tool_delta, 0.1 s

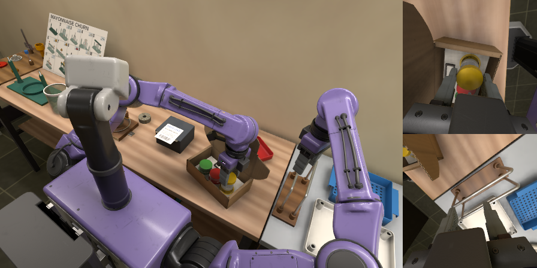R 334 517 440, 0 100 0, 81 0 58, 49. L 134 633 473, 0 100 0, -74 0 -67, 47. Base. Camera 721, 4 69 73, 100 -6 0

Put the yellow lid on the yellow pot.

R500500500 L500500512500500500497
